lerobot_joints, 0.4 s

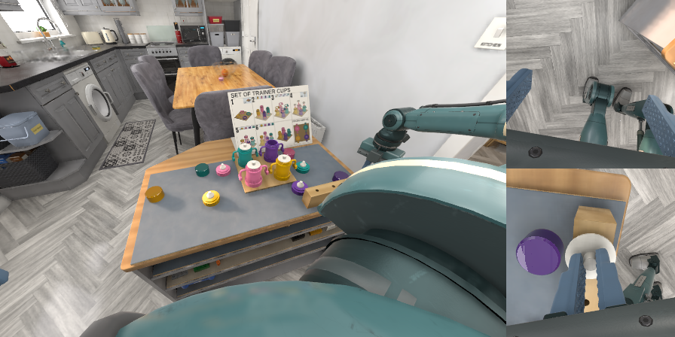R joints 58 117 -83 94 104 -67 67, 191 -648 98, 0 0 -100, -100 3 0, 12. L joints 109 61 -103 111 -80 91 -125, 419 279 199, -1 1 -100, 11 -99 -1, 110. Torso joints 297. Base. Head -38 41. Camera 95 -52 512, 59 -47 -66, -62 -78 0
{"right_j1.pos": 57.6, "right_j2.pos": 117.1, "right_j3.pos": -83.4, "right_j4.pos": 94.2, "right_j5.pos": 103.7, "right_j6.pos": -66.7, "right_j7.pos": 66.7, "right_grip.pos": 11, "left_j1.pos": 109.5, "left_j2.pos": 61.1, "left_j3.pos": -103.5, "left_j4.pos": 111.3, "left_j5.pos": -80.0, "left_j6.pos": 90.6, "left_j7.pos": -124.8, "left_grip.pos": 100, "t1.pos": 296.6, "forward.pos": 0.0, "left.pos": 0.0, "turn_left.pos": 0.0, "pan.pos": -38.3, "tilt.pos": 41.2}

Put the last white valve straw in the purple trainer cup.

{"right_j1.pos": 57.4, "right_j2.pos": 119.9, "right_j3.pos": -76.9, "right_j4.pos": 95.0, "right_j5.pos": 104.8, "right_j6.pos": -73.3, "right_j7.pos": 66.4, "right_grip.pos": 0, "left_j1.pos": 109.5, "left_j2.pos": 61.1, "left_j3.pos": -103.5, "left_j4.pos": 111.3, "left_j5.pos": -80.0, "left_j6.pos": 90.6, "left_j7.pos": -124.8, "left_grip.pos": 100, "t1.pos": 296.6, "forward.pos": -0.1, "left.pos": 0.2, "turn_left.pos": 0.0, "pan.pos": -38.1, "tilt.pos": 41.1}
